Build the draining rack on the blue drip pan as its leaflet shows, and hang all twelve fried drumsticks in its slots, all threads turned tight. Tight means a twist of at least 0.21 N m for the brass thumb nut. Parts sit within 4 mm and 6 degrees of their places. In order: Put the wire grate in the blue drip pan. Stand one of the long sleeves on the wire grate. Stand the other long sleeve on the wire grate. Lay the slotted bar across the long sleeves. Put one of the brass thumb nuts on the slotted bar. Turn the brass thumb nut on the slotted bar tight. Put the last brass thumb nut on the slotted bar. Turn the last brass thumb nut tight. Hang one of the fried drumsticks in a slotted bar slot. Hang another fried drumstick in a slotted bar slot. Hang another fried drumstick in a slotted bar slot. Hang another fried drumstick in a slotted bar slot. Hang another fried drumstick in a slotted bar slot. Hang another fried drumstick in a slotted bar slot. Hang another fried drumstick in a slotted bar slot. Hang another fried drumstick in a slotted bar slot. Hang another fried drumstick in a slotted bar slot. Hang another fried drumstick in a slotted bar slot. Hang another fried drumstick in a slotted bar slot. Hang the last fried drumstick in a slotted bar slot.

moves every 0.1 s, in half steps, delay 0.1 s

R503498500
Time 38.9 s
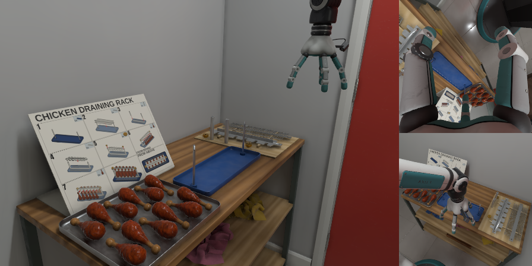C518 R595531482500600500438500421158t500410647i585472647m553573647r447573647l415472647e641418406

B503498500
B511492500
B521484501
B531477501
R498504509 B539472501
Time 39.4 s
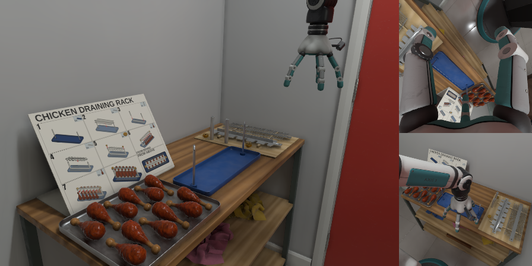C518 R592530491500600500438500421158t500410647i585472647m553573647r447573647l415472647e638418416

B545468501
B548465501
B549464501
B548465502
B544468502
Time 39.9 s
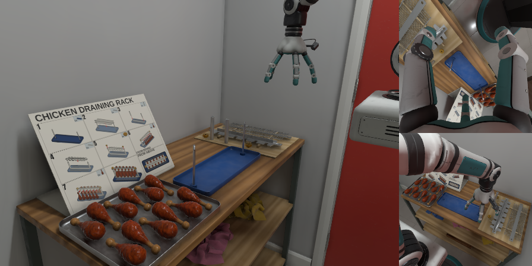C518 R582531523500600500439500421158t500410647i585472647m553573647r447573647l415472647e629418447

B538472501
B530478500
B521485500
B510493501
hold
